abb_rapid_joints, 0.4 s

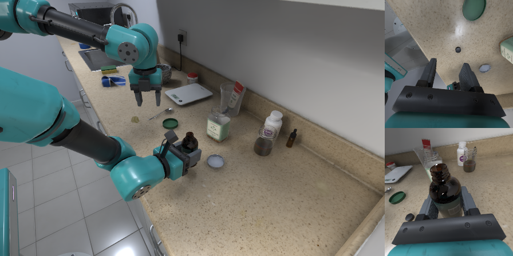R joints -1 31 124 -4 -56 160, 677 -269 103, 98 12 -14, 13 -99 2, 47. L joints -34 47 72 -17 74 97, 654 -63 186, 0 0 -100, 83 -56 0, 50. Camera 421 -617 518, 48 64 -61, 81 -59 2
T_ROB_R: MoveAbsJ [-0.5,31.1,124.5,-4.1,-55.6,160.5], vmax, fine, tool0;
T_ROB_R: g_MoveTo 47.1;
T_ROB_L: MoveAbsJ [-34.3,46.6,72.1,-17.1,73.8,97.2], vmax, fine, tool0;
T_ROB_L: g_MoveTo 50.3;

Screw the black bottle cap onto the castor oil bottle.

T_ROB_R: MoveAbsJ [0.1,35.2,129.3,-4.7,-64.7,160.6], vmax, fine, tool0;
T_ROB_R: g_MoveTo 37.4;
T_ROB_L: MoveAbsJ [-34.6,50.6,71.1,-17.4,71.0,115.4], vmax, fine, tool0;
